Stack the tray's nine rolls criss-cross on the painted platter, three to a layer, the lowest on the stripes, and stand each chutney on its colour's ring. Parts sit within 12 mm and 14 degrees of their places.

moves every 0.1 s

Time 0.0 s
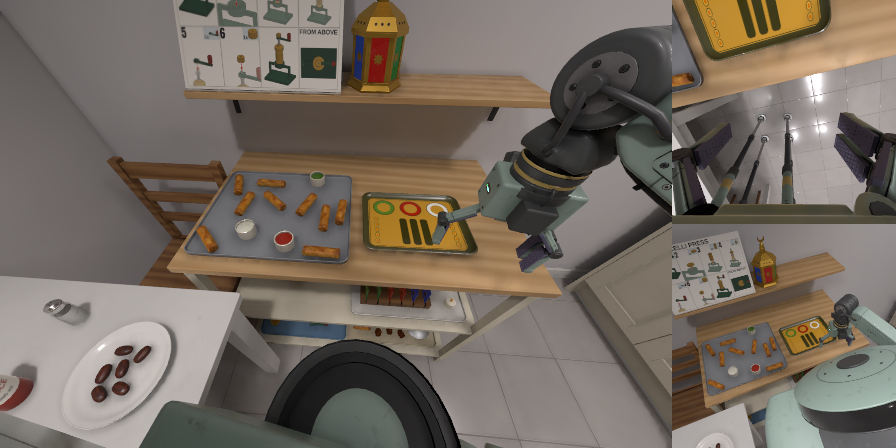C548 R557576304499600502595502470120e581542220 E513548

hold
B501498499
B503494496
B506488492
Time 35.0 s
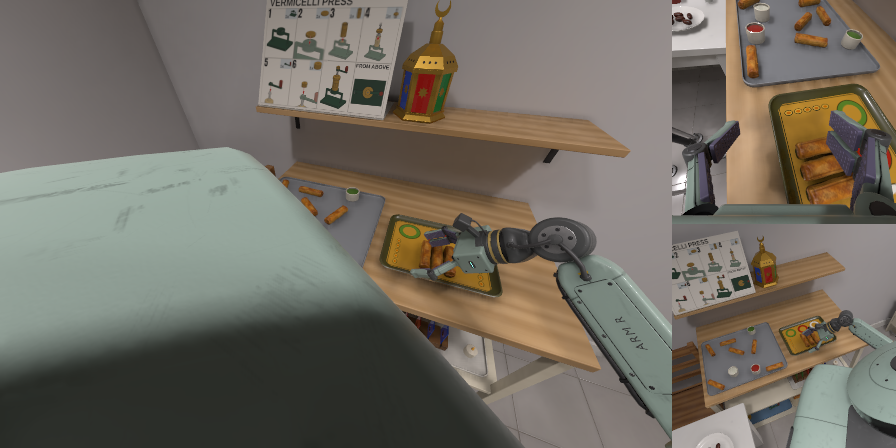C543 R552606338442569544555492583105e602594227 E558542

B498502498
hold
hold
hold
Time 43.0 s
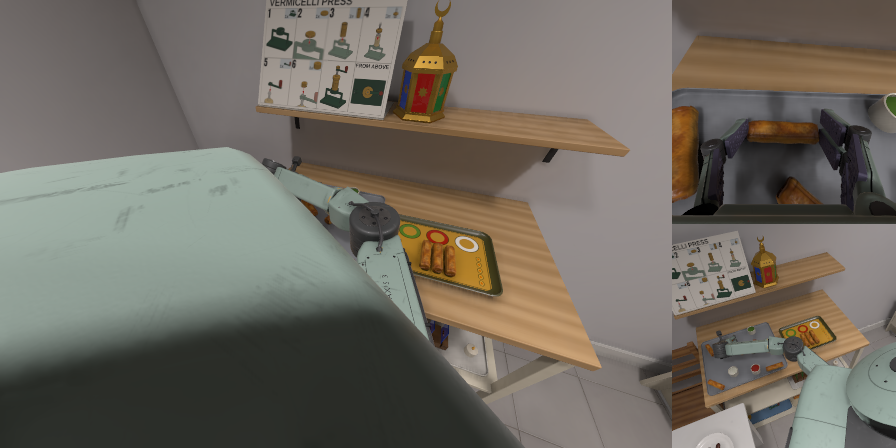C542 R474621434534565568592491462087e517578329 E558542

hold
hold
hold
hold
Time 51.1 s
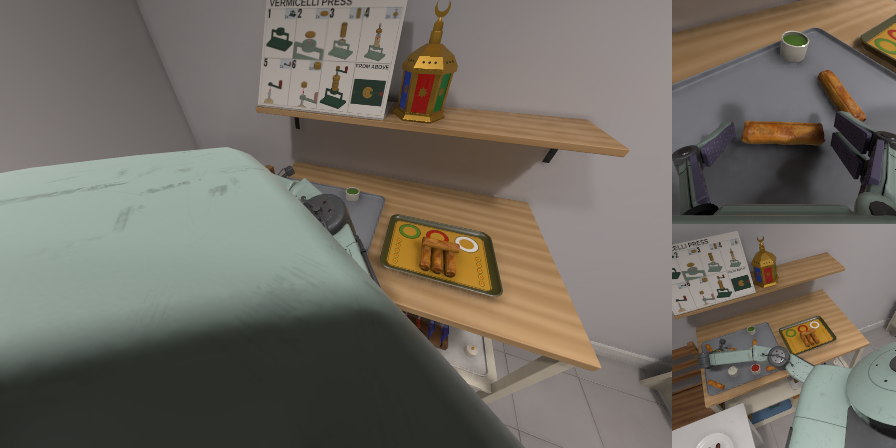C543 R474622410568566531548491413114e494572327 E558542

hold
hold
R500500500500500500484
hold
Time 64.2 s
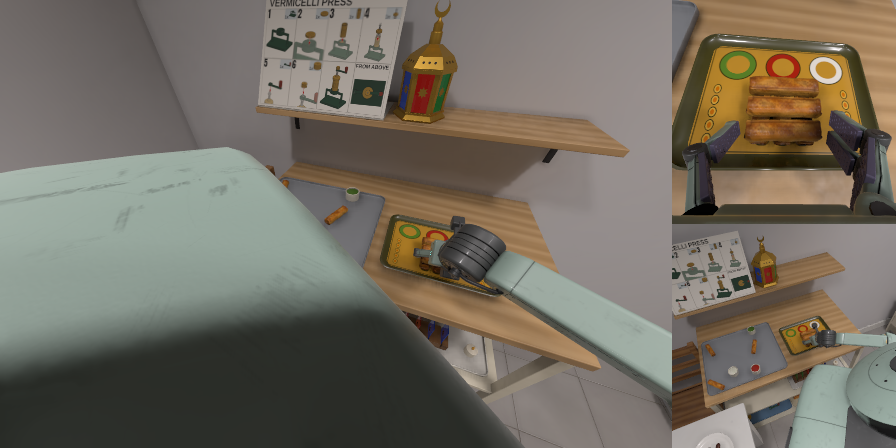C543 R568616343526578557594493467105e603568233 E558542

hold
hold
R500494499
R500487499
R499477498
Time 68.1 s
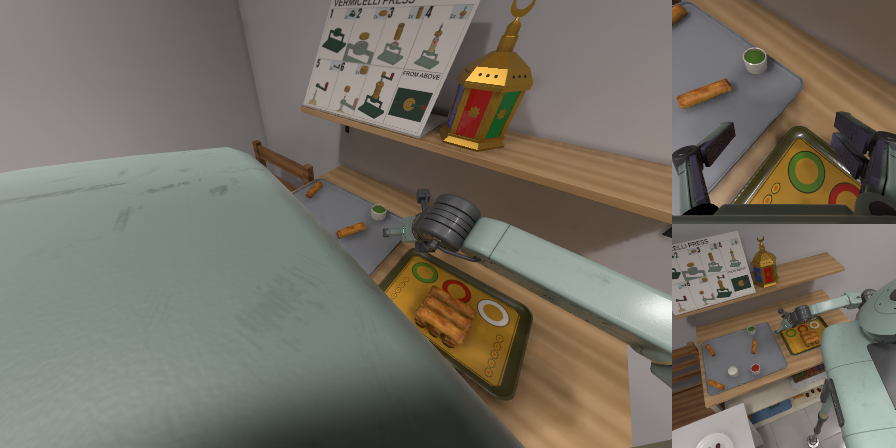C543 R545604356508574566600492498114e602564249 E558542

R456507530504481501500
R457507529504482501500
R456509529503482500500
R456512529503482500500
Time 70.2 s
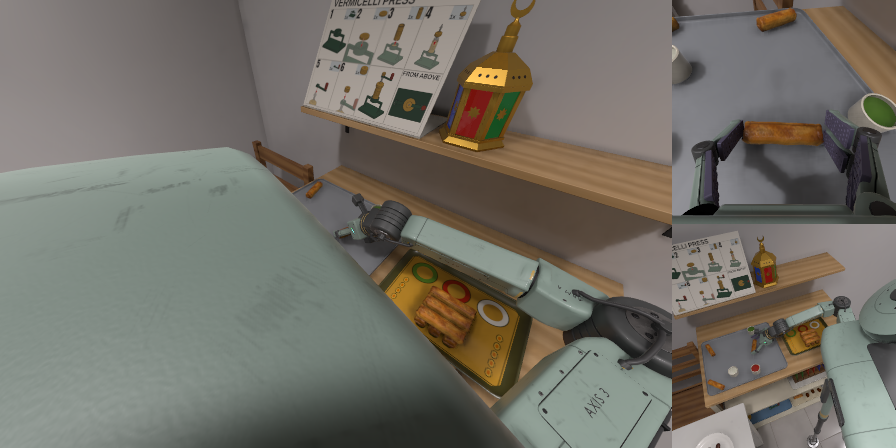C543 R511622380473569567589492545096e595580278 E558542

R500501500500500500496
hold
hold
hold
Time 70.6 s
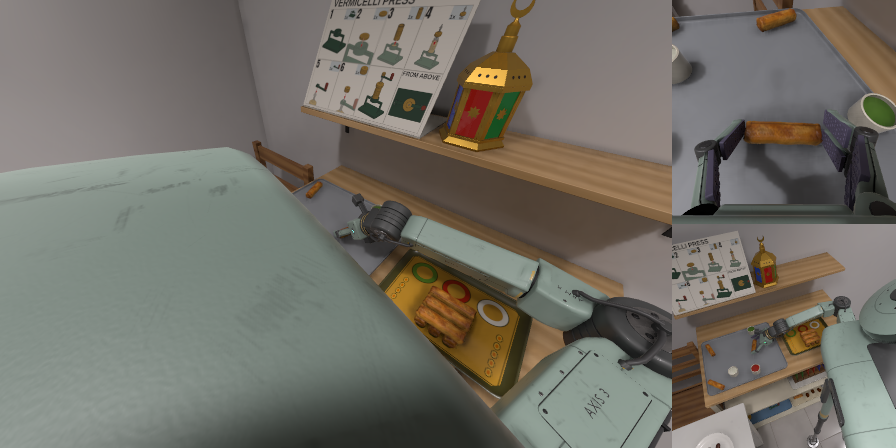C542 R511622380473569567589492545094e595580278 E558542

R500501500500500500496
hold
hold
hold
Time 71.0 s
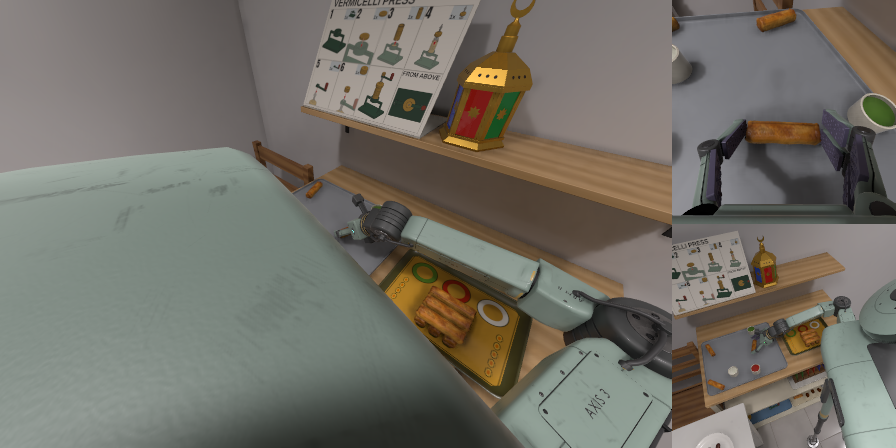C542 R511622380473569567589492545091e595580278 E558542

R500501500500501500495
hold
hold
hold
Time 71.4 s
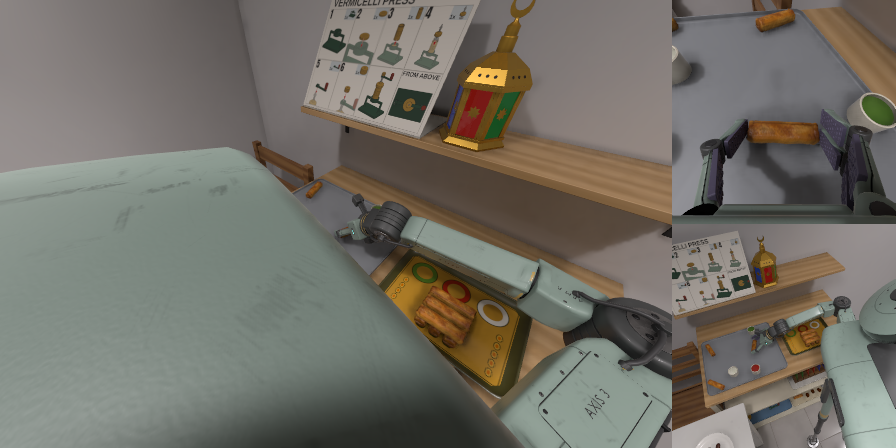C542 R511622379473569567589491544088e595580278 E558542

R499501501499500500495
hold
hold
hold
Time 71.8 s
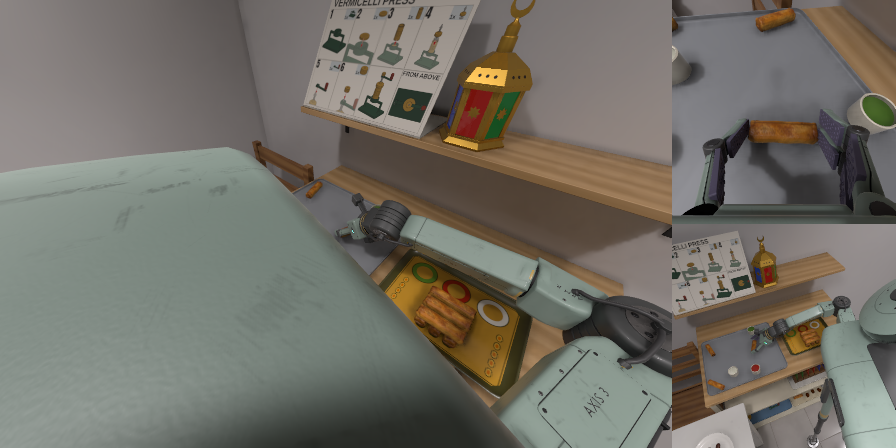C542 R511622380473569567589491544085e595579278 E558542

hold
hold
R500492500
R501481499500499500500
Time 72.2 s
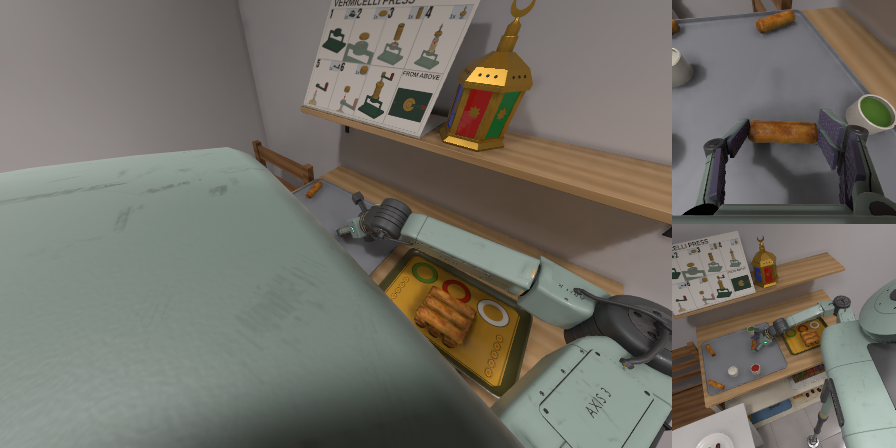C543 R511619379473569567589492544084e595579278 E558542

R505467493
R510460484500497500500
R518466472500495500500
R524478462500493500500
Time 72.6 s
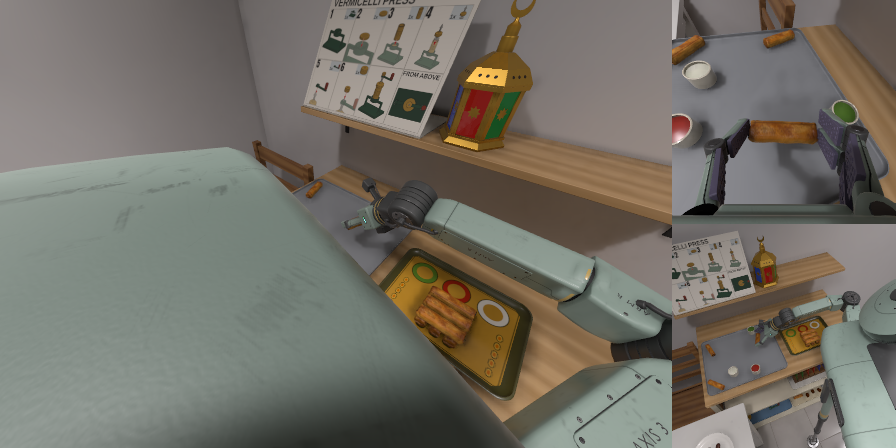C543 R517605370470569565587491549084e598571269 E558542

R528488456500493501500
R529494454500492501500
R529496454500492500500
R529497454500492500500
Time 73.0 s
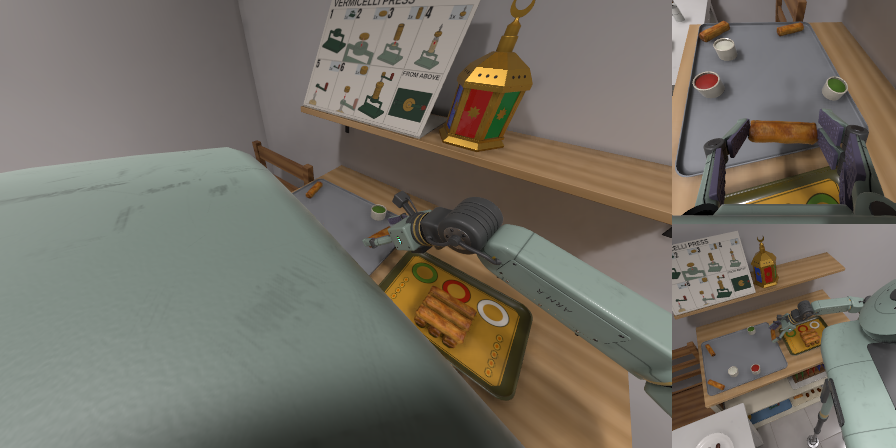C543 R529602350462569562581491559084e604575243 E558542

R529496454499492500500
R530496453499492500500
R530497453499492500500
R530497454500492500500
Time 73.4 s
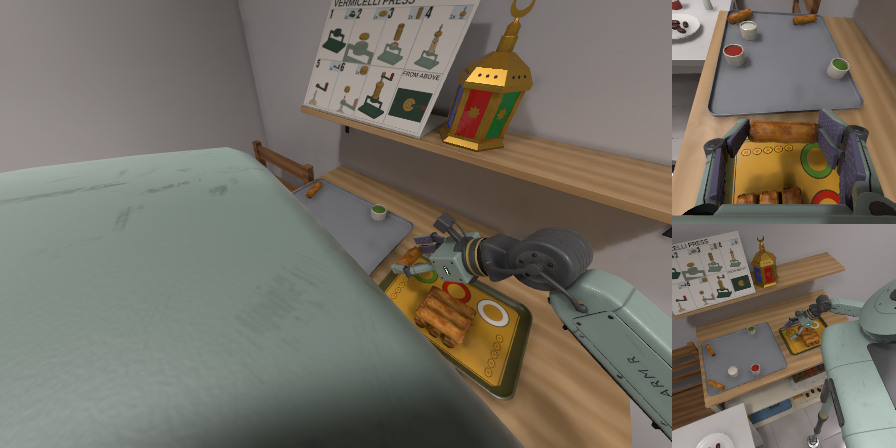C543 R542600330456569557573491567084e601585217 E558542

R529499455500492500500
R527504456499492500500
R520510468499494500500
R512513482499496500500
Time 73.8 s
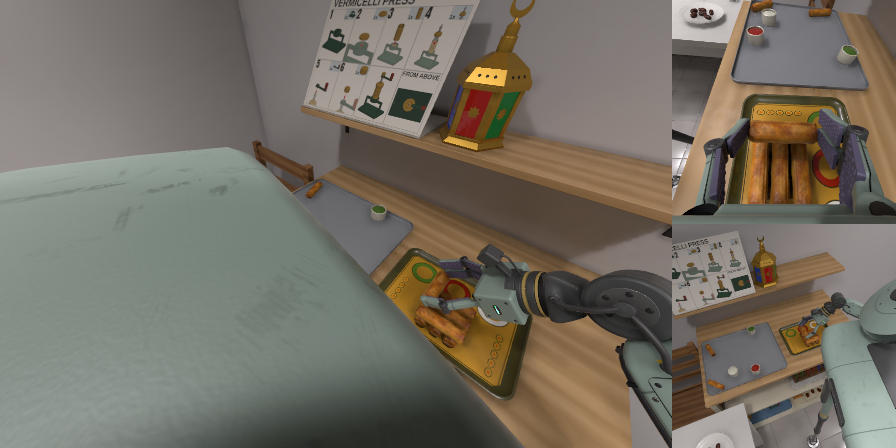C542 R552602314450569553567491574084e594596200 E558542

R506510492
hold
hold
hold
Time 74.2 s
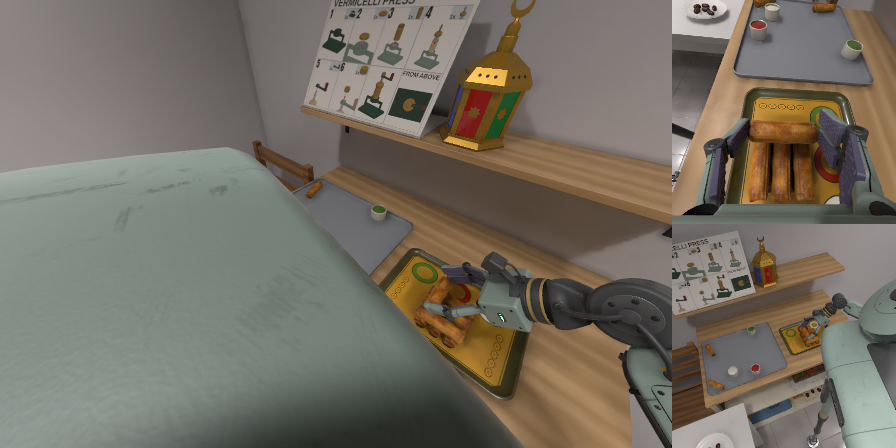C543 R553604313450569552566492575084e592598198 E558542

hold
R500508500
R499516500500501500500
R499516500
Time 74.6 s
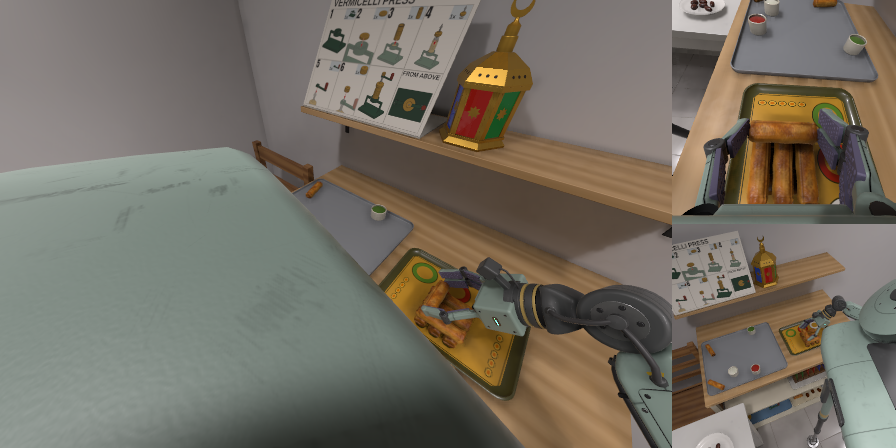C543 R553608312450569552566492574084e591600197 E558542

R499511500500500500521
hold
R500501500
hold
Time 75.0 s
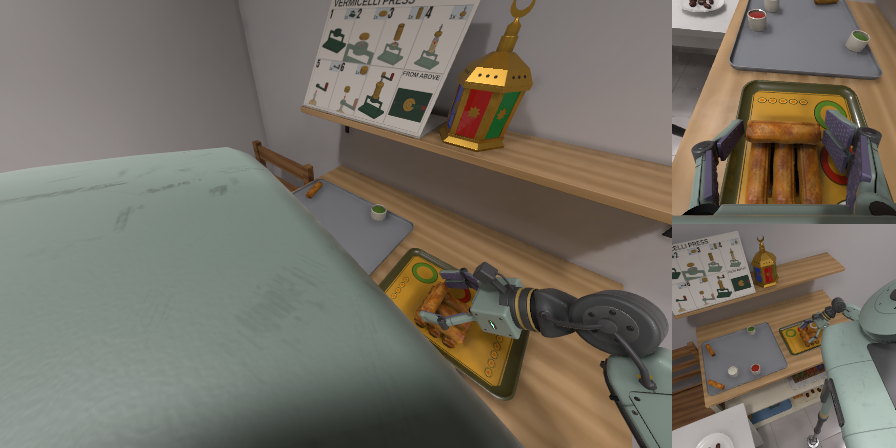C543 R553610313450569552566492575101e591601197 E558542

hold
hold
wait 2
R501491500
R499482500
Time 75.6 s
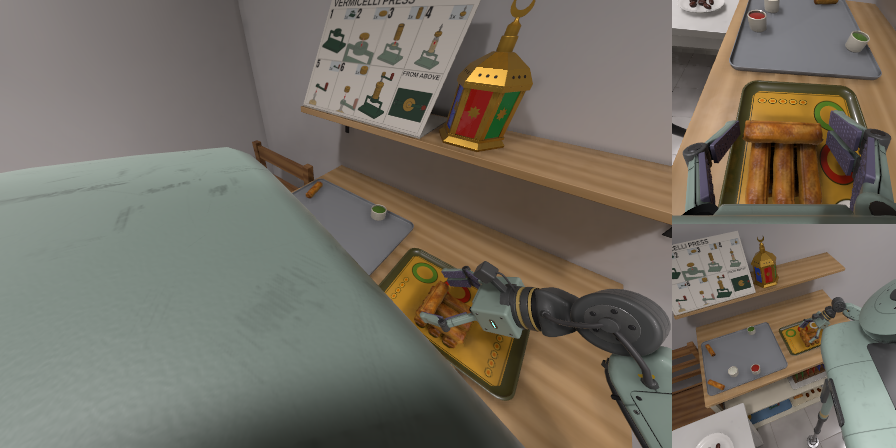C543 R553609313450569552566492575105e591600197 E558542

R488477508500497500500
R474476518500494501509
R463485526500493501500
R457496530501492500500
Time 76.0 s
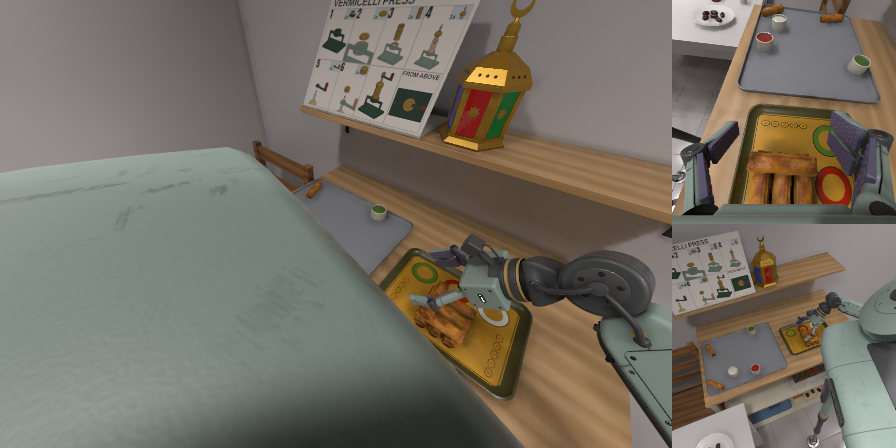C543 R543600319446569548561492579110e598592209 E558542

R455502531501491501500
R456504530501492501500
R455505531501492501500
R456505531501492501500
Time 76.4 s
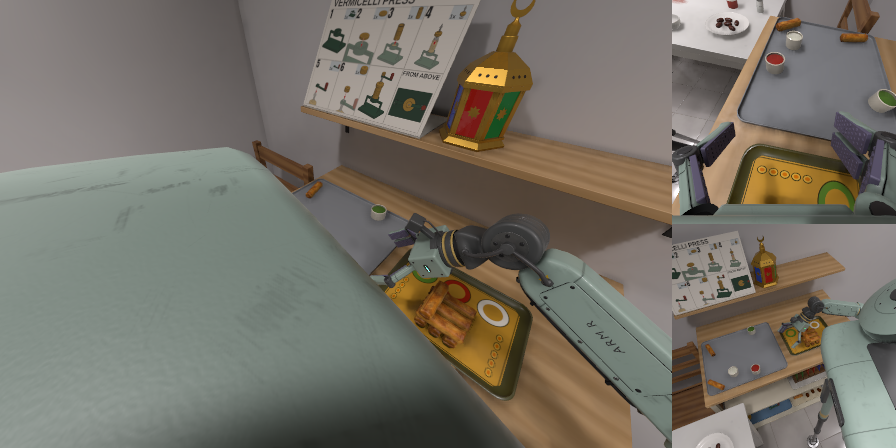C543 R524601333440569541550492586114e603587233 E558542

R456504531501492500500
R456505531500492500500
R455505531501492501500
R456505531501492501500
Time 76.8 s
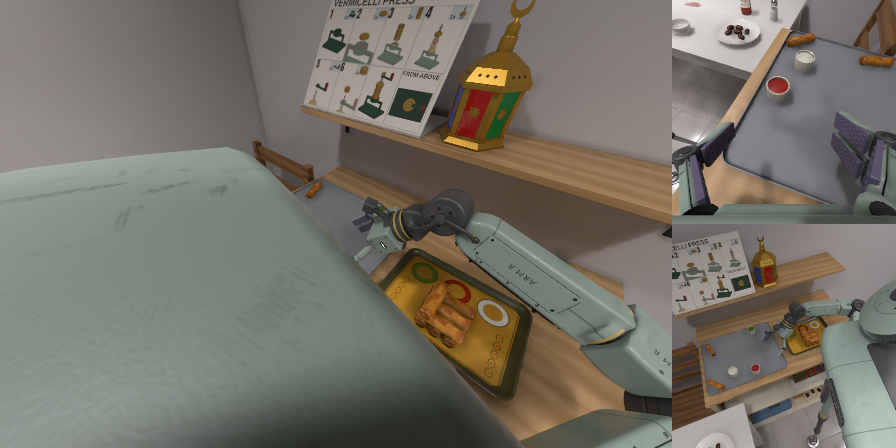C543 R504603346435568533538492592114e601584260 E558542

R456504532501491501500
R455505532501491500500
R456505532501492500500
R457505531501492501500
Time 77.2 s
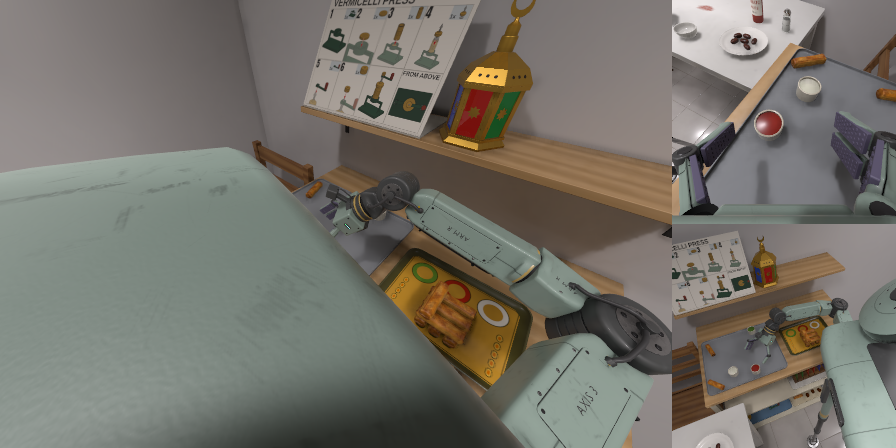C543 R485605360431568524526492596114e591582284 E558542

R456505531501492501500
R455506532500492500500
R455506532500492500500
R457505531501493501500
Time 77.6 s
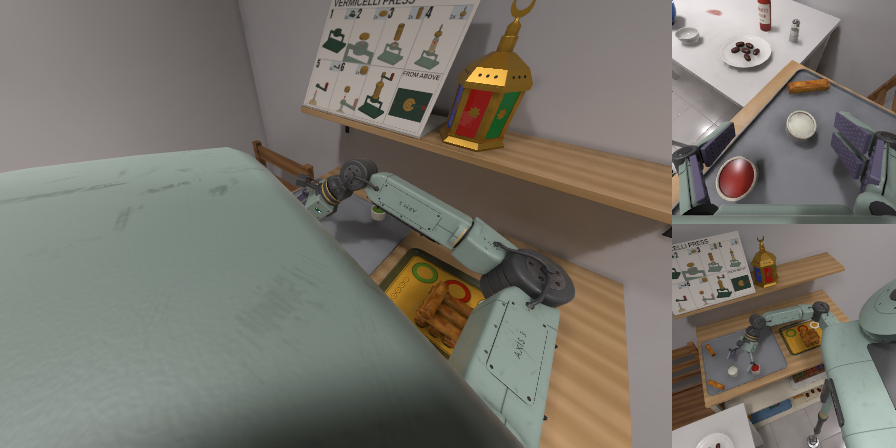C543 R465606373428568514513492599114e575583305 E558542

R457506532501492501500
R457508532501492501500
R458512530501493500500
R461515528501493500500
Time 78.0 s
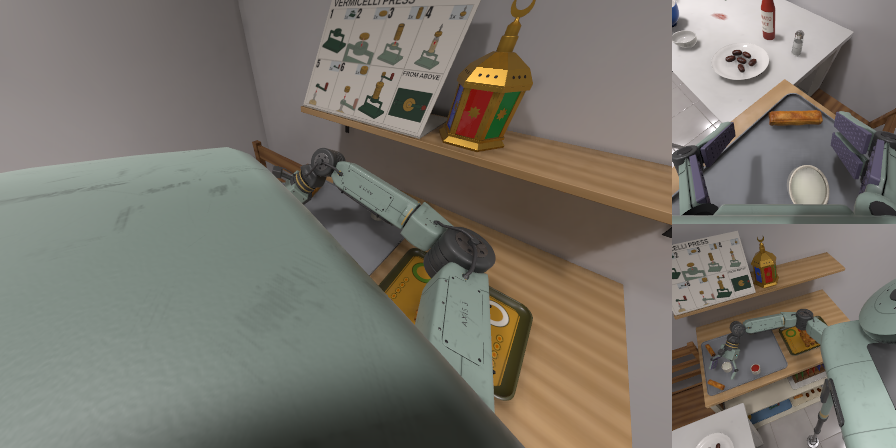C543 R446609387426567505500492600114e553585320 E558542

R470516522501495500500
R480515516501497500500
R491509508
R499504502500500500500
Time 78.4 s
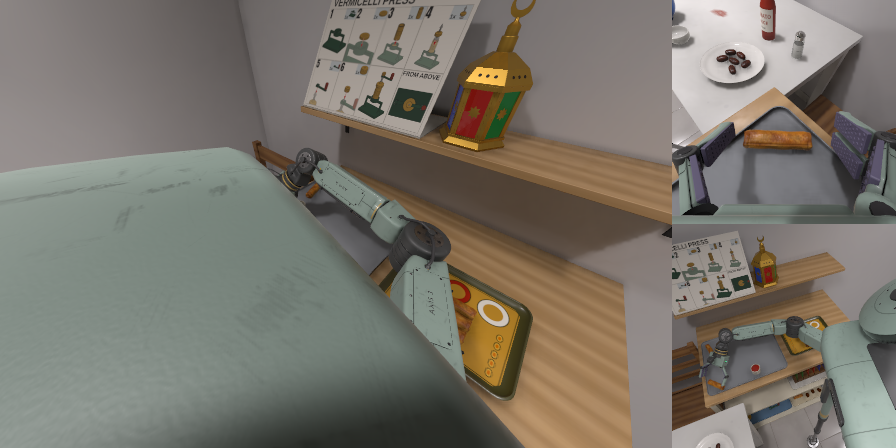C543 R436615394425567501494492599114e540587325 E558542

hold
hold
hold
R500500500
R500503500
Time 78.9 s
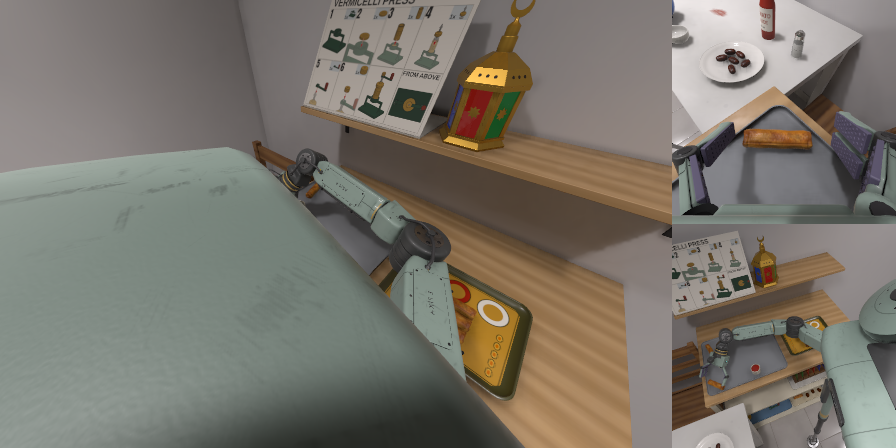C543 R437615394425567501494492599114e540587325 E558542

R500509499501501500500
R500513499
R499514500
R499511500500500500482
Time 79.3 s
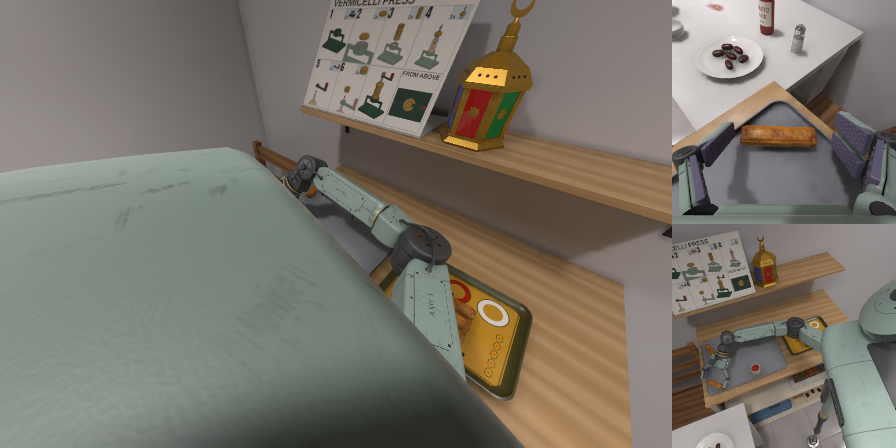C543 R436620393425567502495491599114e541589324 E558542

R500507500
R500504500
hold
R500500500
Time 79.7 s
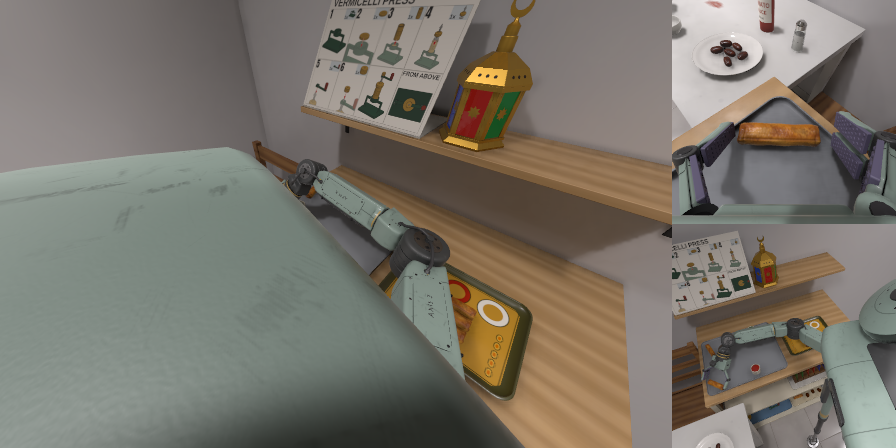C543 R436622393425567502495491599114e541591324 E558542

hold
R500500500500500500481
R500500500
hold
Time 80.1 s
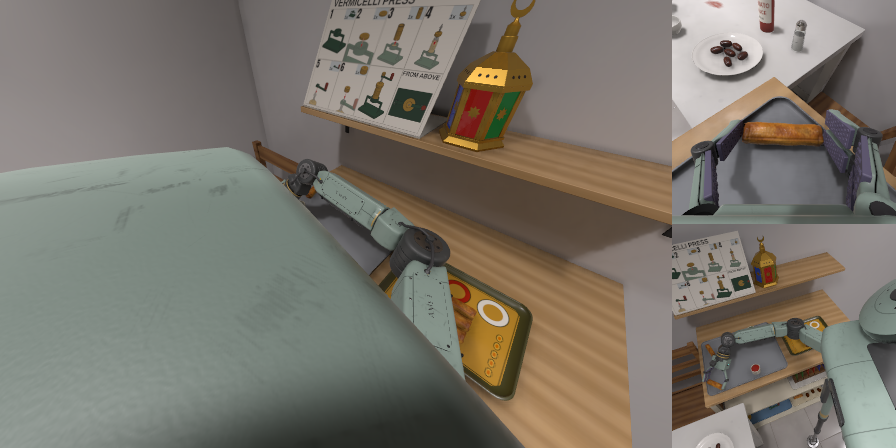C543 R436622393425567502495491599096e541591324 E558542

R500500500500500500492
hold
hold
R500501500500500500495
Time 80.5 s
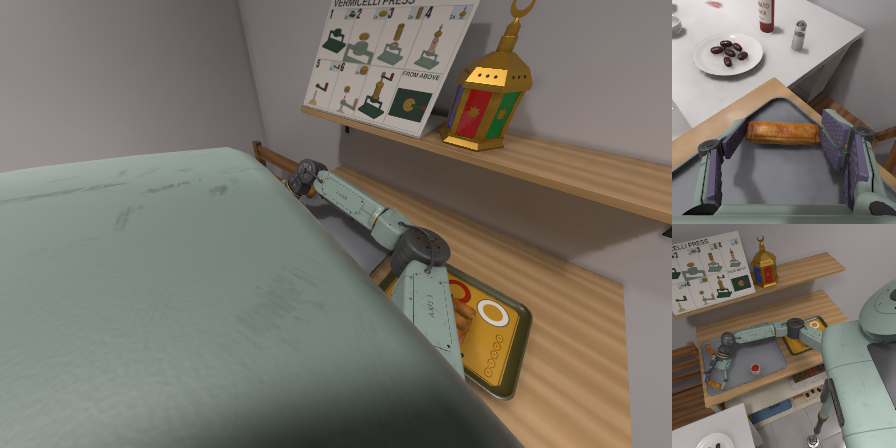C543 R436622393425567503495491599090e541590324 E558542

hold
hold
R500501500499500500495
hold
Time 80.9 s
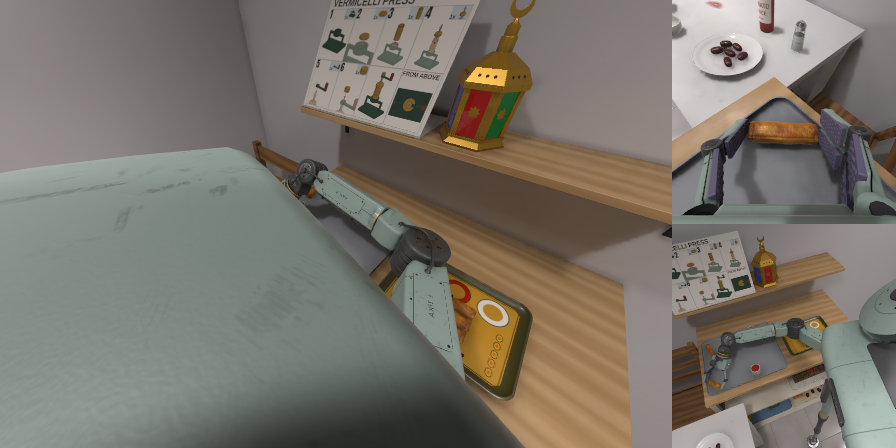C542 R436621393425567502495491599087e541591324 E558542

hold
hold
hold
R499492500
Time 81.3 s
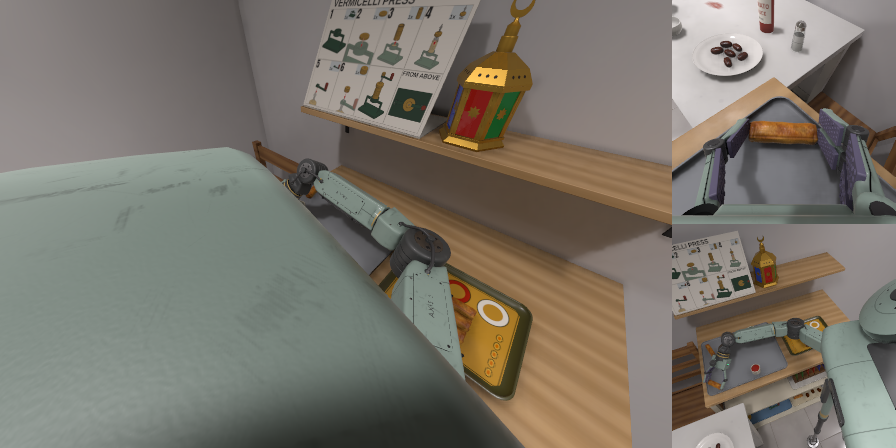C542 R436621394425566502495491599084e541591324 E558542

R500482499
R506467495500501500500
R515460489500503500500
R528465481500505500500
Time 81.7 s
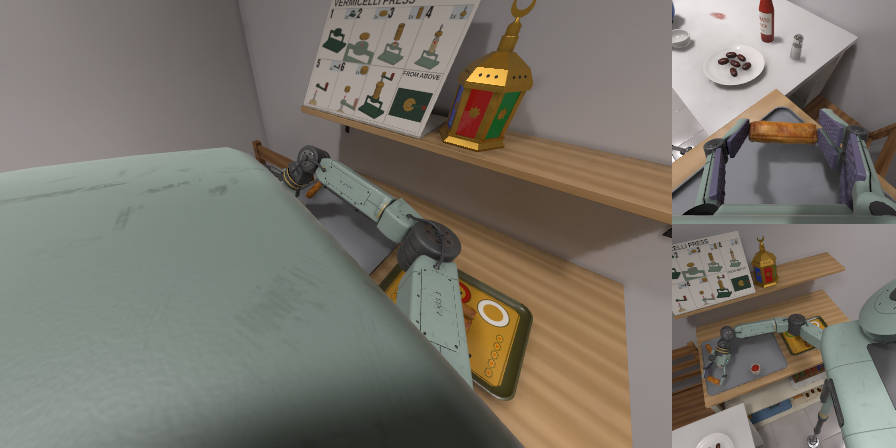C543 R440609391426567504497491600084e545584323 E558542

R537480474500506500500
R543490471500508500500
R544496469499508500500
R545498468499507500500
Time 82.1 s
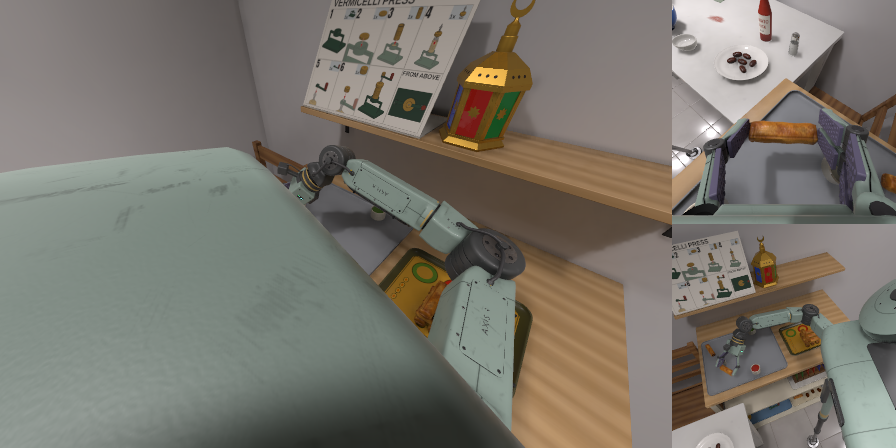C543 R457603379427567513509491599084e567581311 E558542

R545498468500507500500
R545498468500507500500
R544498469499507500500
R545499469499508500500
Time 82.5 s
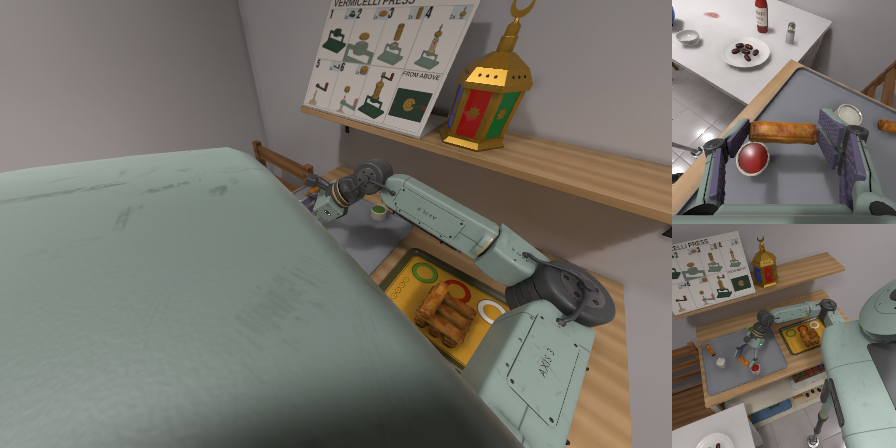C543 R477602365429567522521491597084e586581293 E558542

R545499469499508500500
R544498469499507500500
R545497468499507500500
R545498468499507500500e520511443
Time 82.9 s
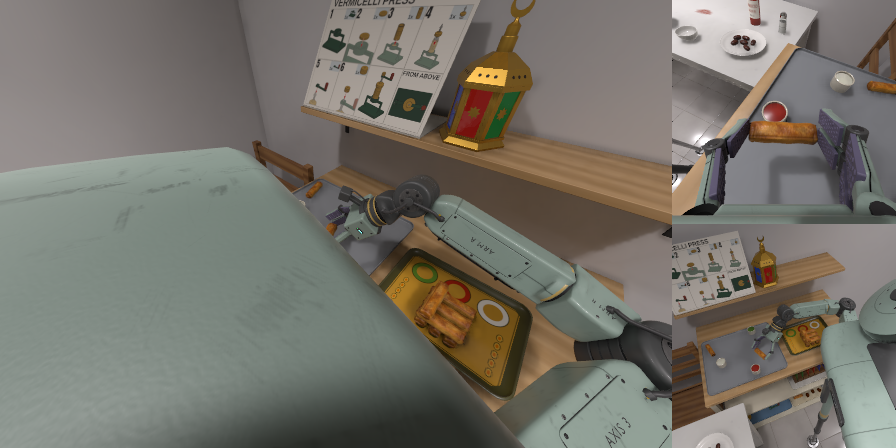C543 R496601351432567530533491594084e598583269 E558542

R545498469500508500500
R546498469500508500500
R545498469499507500500
R545498469499507500500
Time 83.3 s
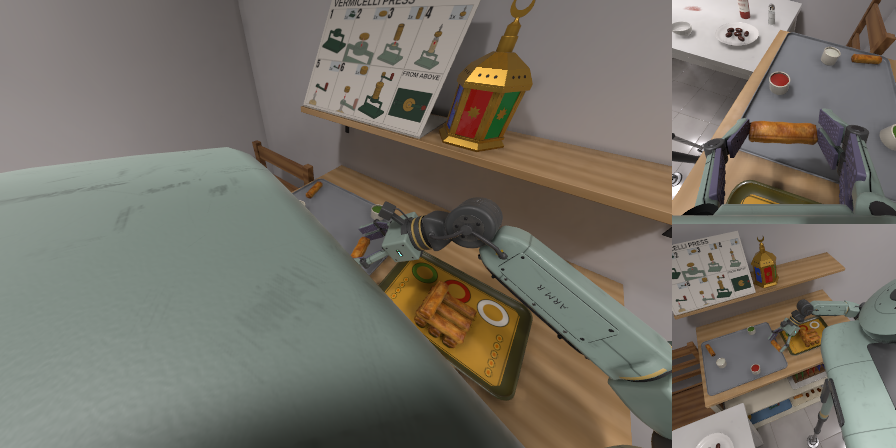C543 R516600337436567538544491589084e603588243 E558542

R545498469499508500500
R545497468500508500500
R545497469500507500500
R546498468499507500500
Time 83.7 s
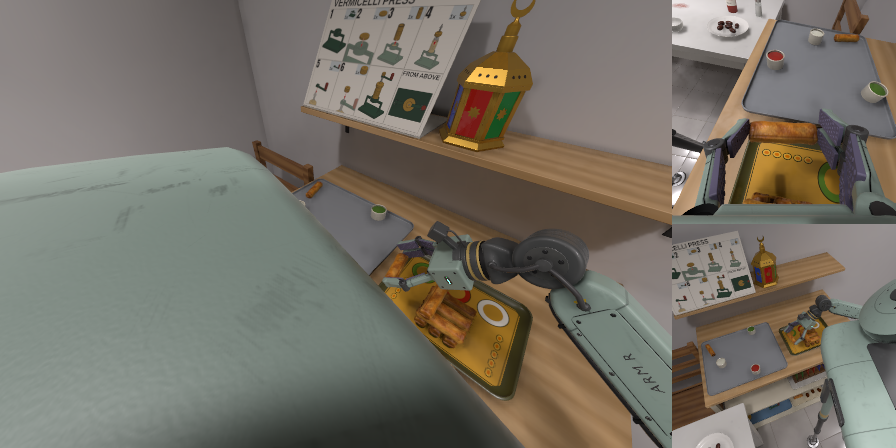C543 R535599323441566546555491583084e600594217 E558542

R546499469499508500500
R545501470500508500500
R542505472500507500500
R530510479499505500500
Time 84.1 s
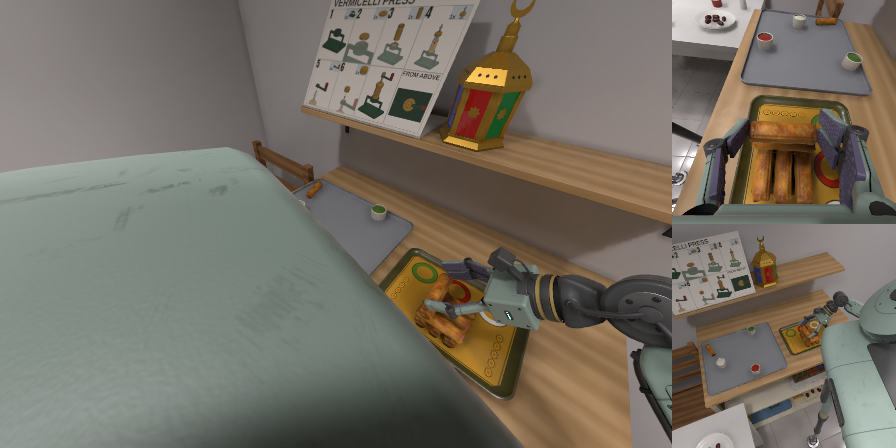C542 R554600310447566553564491576084e591600198 E558542

R519514487499503500500
R509509495
R503503499
hold
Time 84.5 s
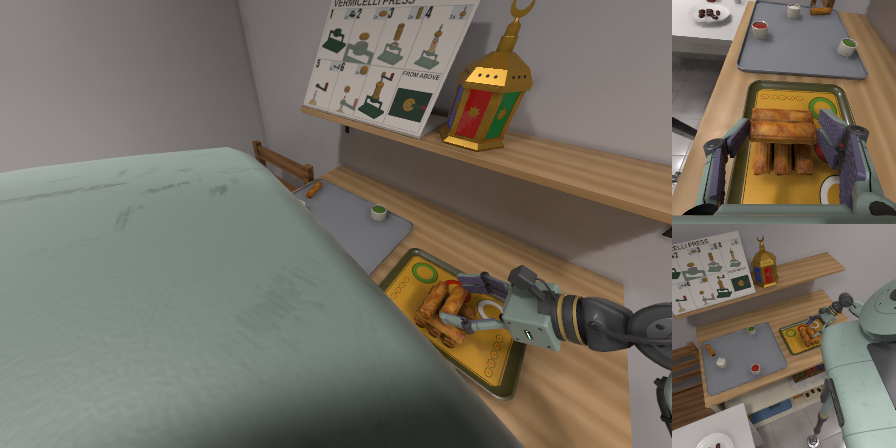C543 R559603307448567554566492574084e588603193 E558542

hold
R500508501500500499500
R499515502
R499515502
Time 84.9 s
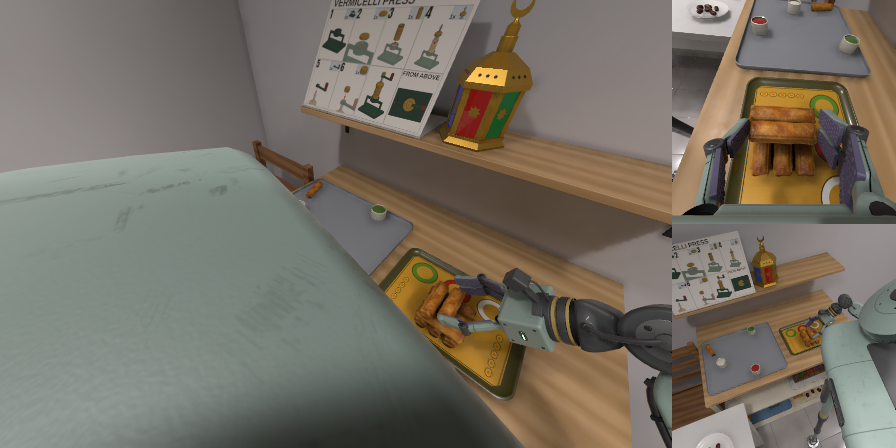C543 R559607307449567553566491574084e587605193 E558542

R499512501501499500521
R500506500
hold
hold
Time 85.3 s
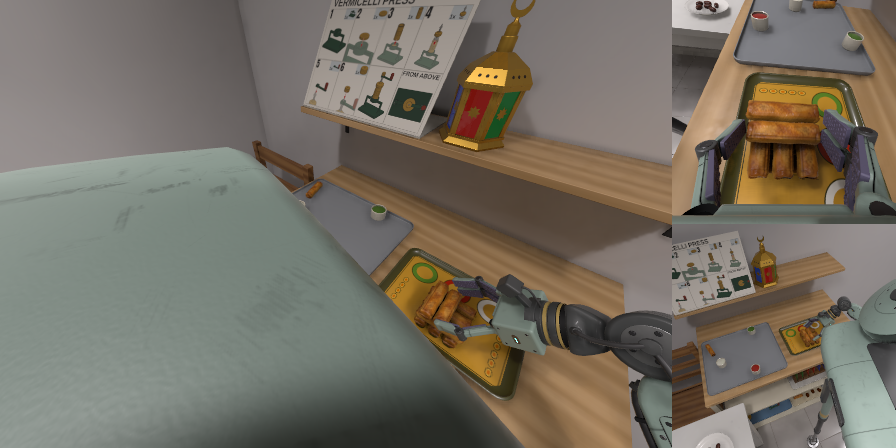C543 R559610308448567554565491575097e586607193 E558542

hold
hold
hold
hold
R501492499
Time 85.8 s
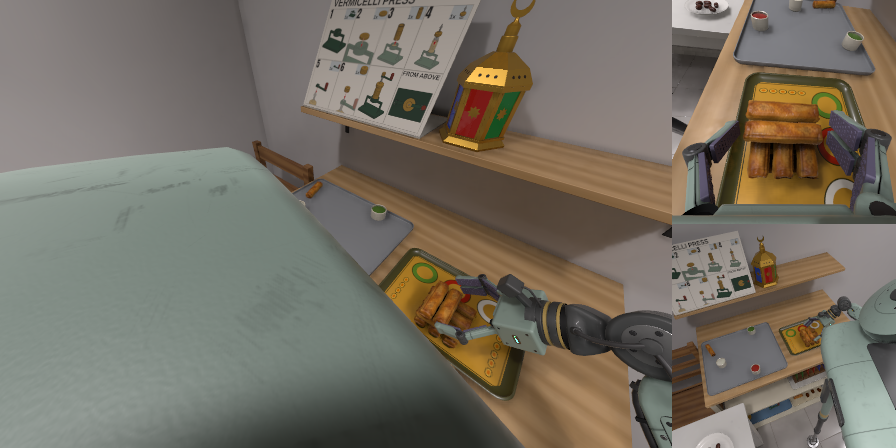C543 R559609308448567554565491575105e586607193 E558542

R500483501
R493477513
R484477527500498501509
R477487538501497501500
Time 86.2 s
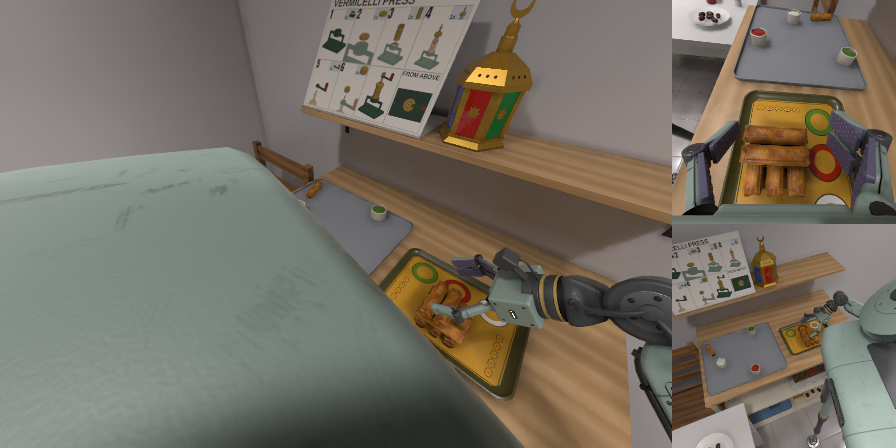C543 R555600315447567552564491576108e593600200 E558542

R473498544502497502500
R471504546502497502500
R472507544501498501500
R472507545502498501500
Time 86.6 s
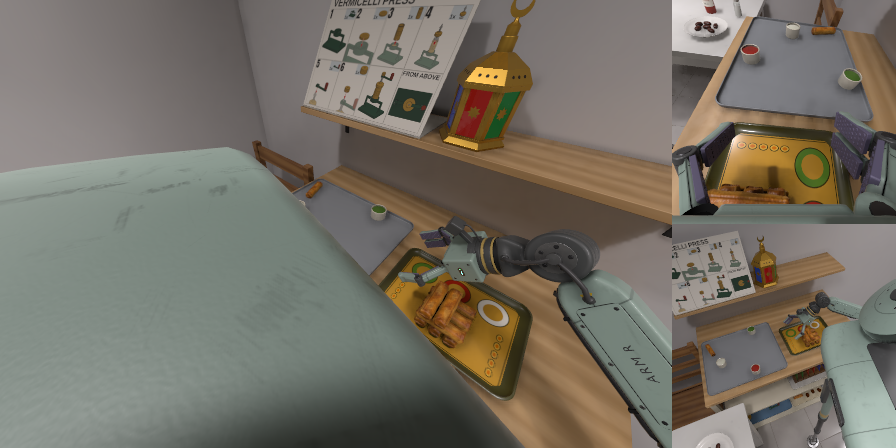C543 R542602335443565551561491579114e601596221 E558542

R472507545502498502500
R472507545502498502500
R472507545502497501500
R471507545502497501500
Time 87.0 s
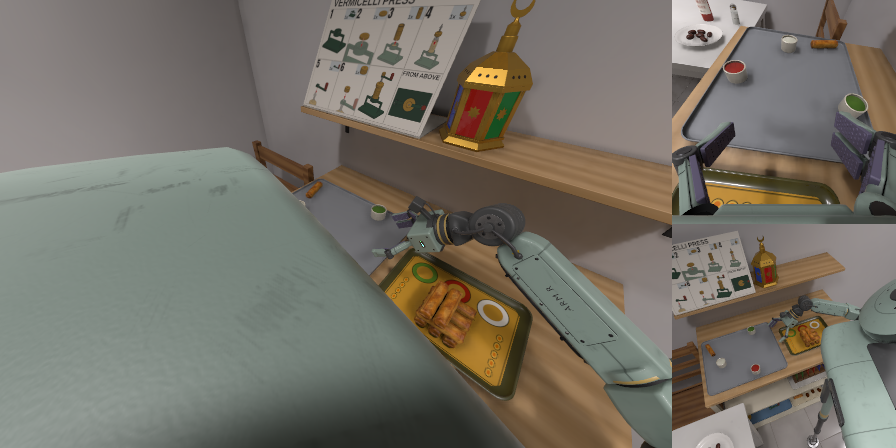C543 R530605355439562549557491582114e603594243 E558542

R471507546501498502500
R472507546501498502500
R473507545502498501500
R472507546502498501500
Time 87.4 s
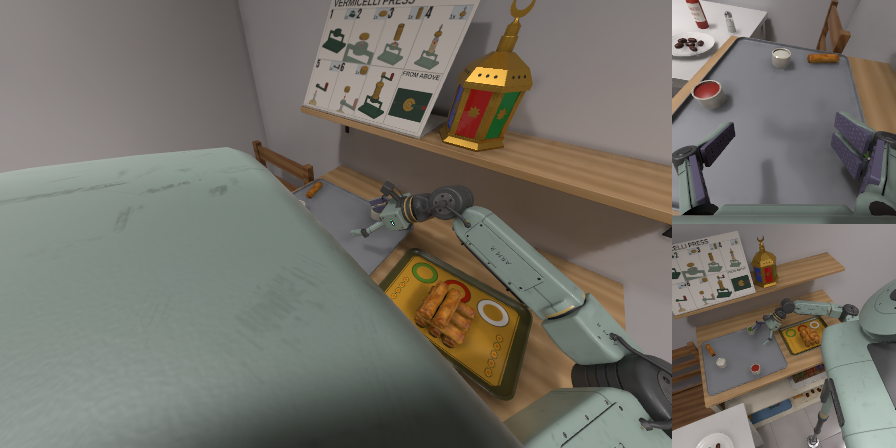C542 R517607375436560547554491584114e599593266 E558542

R471507546501498501500
R472507545501498501500
R472507546501497501500
R472507546501498500500
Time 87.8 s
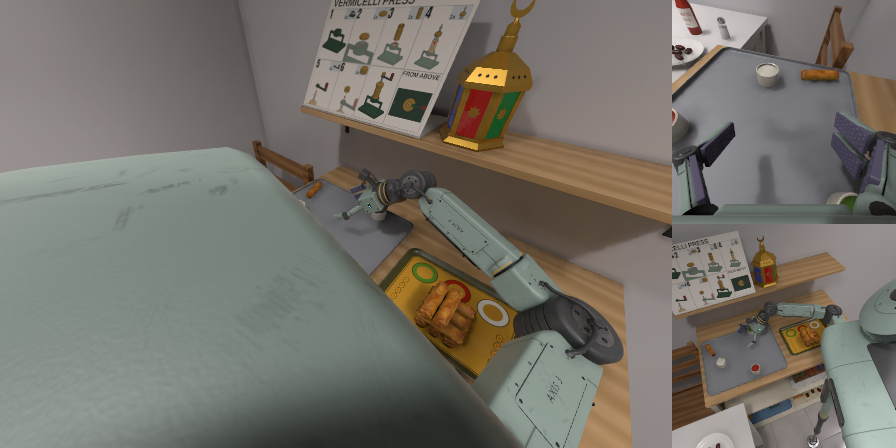C543 R504610395432559544549492587114e589593287 E558542

R472507546501498500500
R473507545501498500500
R473507545501498500500
R473506545501498500500
